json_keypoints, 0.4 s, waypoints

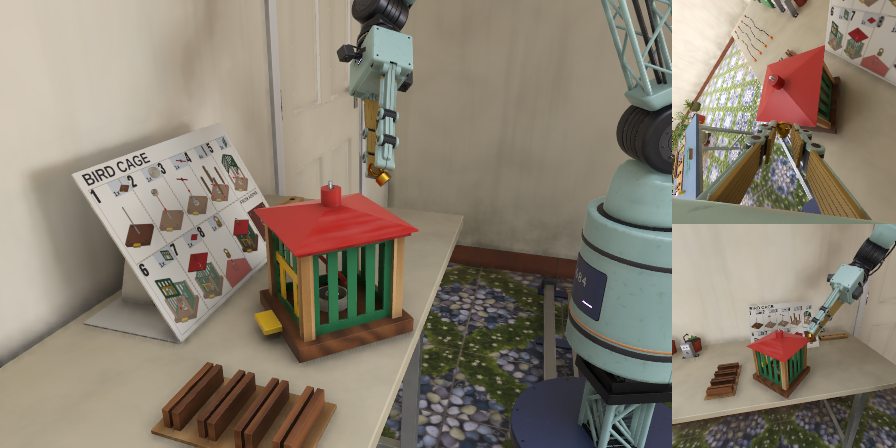R 642 155 242, 9 69 -72, 30 -71 -64, 28. Base. Camera 767 1032 475, -5 -93 -37, -100 6 -1
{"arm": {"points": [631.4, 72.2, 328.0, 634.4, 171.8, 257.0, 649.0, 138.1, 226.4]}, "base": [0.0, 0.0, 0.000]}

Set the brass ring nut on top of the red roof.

{"arm": {"points": [663.1, 107.1, 368.4, 669.2, 196.3, 287.8, 683.7, 185.4, 279.3]}, "base": [0.2, -0.2, 0.000]}
